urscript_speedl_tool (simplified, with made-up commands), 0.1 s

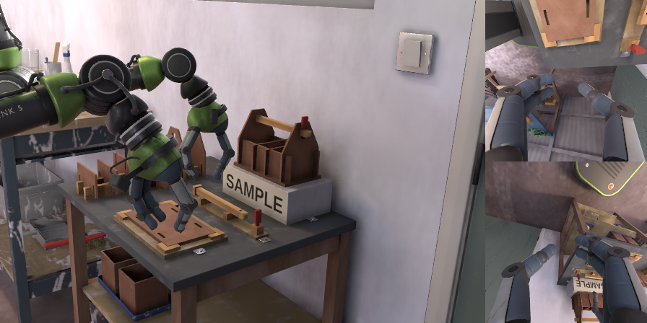R -110 349 779, 13 97 22, -87 0 50, 28, tips 0 -23 145, 12 22 147, -12 22 147. L -68 366 1075, -1 95 -33, 92 14 38, 37, tips 0 28 145, 12 -27 146, -12 -27 146. Base. Camera 553, 1 30 95, 100 -3 0

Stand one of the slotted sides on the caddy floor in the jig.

right: speedl(in_tool([0.000, 0.000, 0.000, 0.00, 0.00, 0.00]), a=5)
right: rq_move(199)
right: set_thumb([0.000, 0.000, 0.000])
right: set_index([0.000, 0.000, 0.000])
right: set_middle([0.000, 0.000, 0.000])
left: speedl(in_tool([0.000, 0.000, 0.000, 0.00, 0.00, 0.00]), a=5)
left: rq_move(179)
left: set_thumb([0.000, 0.000, 0.000])
left: set_index([0.000, 0.000, 0.000])
left: set_middle([0.000, 0.000, 0.000])
set_base([0.042, 0.269, 0.15])
